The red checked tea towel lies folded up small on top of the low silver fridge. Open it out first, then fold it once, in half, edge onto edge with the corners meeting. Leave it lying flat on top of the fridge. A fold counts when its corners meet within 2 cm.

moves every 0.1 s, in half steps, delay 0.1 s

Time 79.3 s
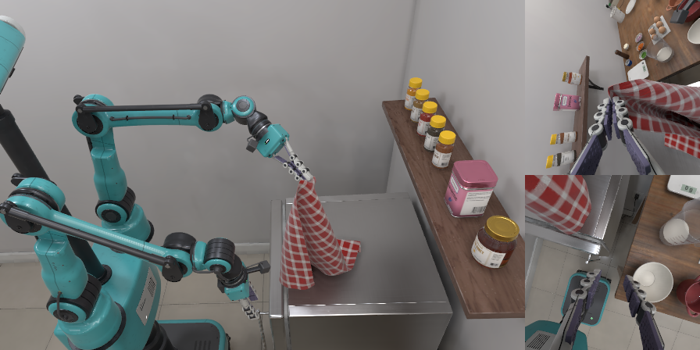C540 R471741395520598507506505400045e364634396 L512670445560546435434575493002e367634486

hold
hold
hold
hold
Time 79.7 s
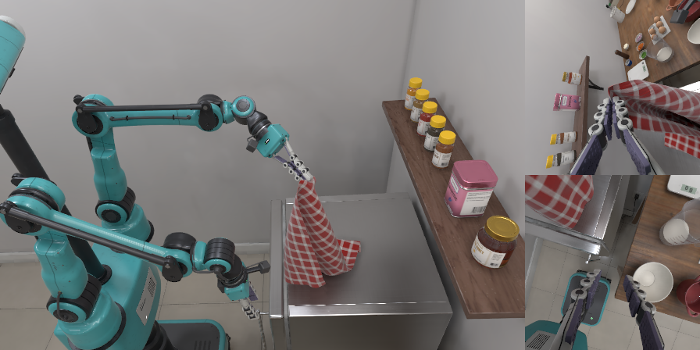C540 R471741395520598507506505400045e364634396 L512670445560546435434575493002e367634486

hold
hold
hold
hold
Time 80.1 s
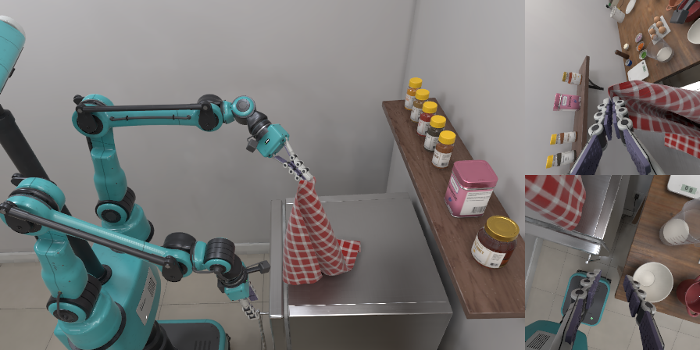C540 R471741395520598507506505400045e364634396 L512670445560546435434575493002e367634486

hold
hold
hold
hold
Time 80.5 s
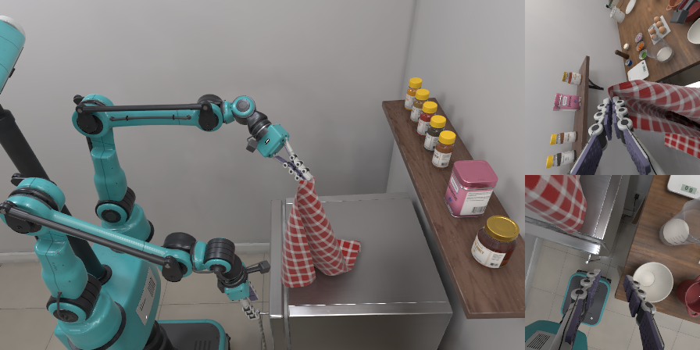C540 R471741395520598507506505400045e364634396 L512670445560546435434575493002e367634486

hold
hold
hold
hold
